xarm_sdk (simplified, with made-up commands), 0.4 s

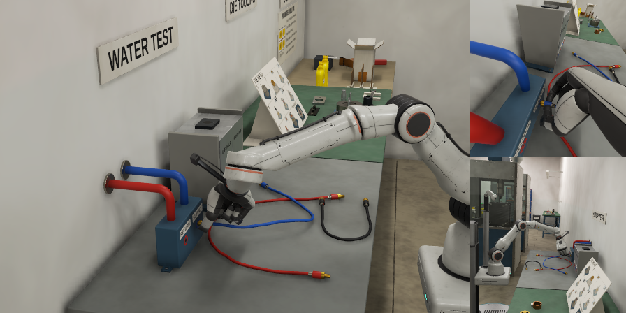R 768 140 47, 48 2 -88, -11 -99 -8, 0, tips 23 50 154, 26 80 156, 9 64 90, -15 61 80, -31 59 73. Base. Camera 442 1513 777, 16 -92 -35, -99 -17 -2
arm.set_servo_cartesian([768.4, 140.4, 47.0, -174.5, -28.2, -8.7])
arm.set_gripper_position(1)
arm.move_thumb(23.4, 50.4, 153.7)
arm.move_index(25.9, 80.2, 155.9)
arm.move_middle(9.3, 63.5, 89.7)
arm.move_ring(-14.6, 61.4, 80.0)
arm.move_little(-30.9, 59.3, 72.6)
base.move(0.0, 0.0, 0.0)

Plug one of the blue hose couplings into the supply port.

arm.set_servo_cartesian([782.9, 139.9, 49.4, -174.6, -28.4, -8.3])
arm.set_gripper_position(0)
arm.move_thumb(29.4, 82.4, 134.7)
arm.move_index(33.0, 49.9, 135.7)
arm.move_middle(9.3, 63.5, 88.8)
arm.move_ring(-14.6, 61.4, 79.0)
arm.move_little(-30.5, 59.1, 72.5)
base.move(0.1, -0.2, 0.0)
